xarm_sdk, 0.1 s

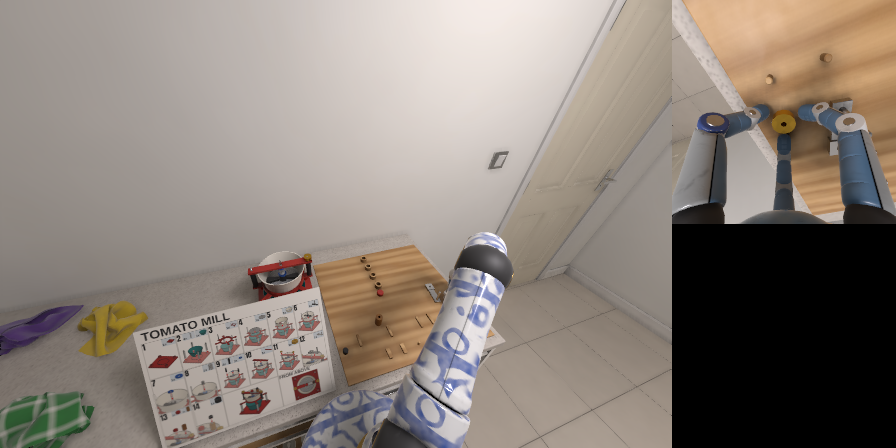R 416 -470 903, 1 2 -100, 77 63 2, 39, tips 0 -28 146, 23 14 146, -24 14 146. Base. Camera 24 125 1621, 78 -24 -57, -30 -96 0
arm.set_servo_cartesian([415.9, -470.3, 902.8, 178.9, -0.5, 129.3])
arm.set_gripper_position(233)
arm.move_thumb(0.0, -27.7, 146.1)
arm.move_index(23.5, 13.5, 146.0)
arm.move_middle(-23.9, 13.9, 146.4)
base.move(0.0, 0.0, 0.0)

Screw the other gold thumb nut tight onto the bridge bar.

arm.set_servo_cartesian([415.9, -470.3, 902.5, 178.9, -0.4, 129.2])
arm.set_gripper_position(205)
arm.move_thumb(0.0, -23.6, 146.1)
arm.move_index(21.5, 12.0, 146.0)
arm.move_middle(-20.9, 12.5, 146.3)
base.move(0.0, 0.1, 0.0)
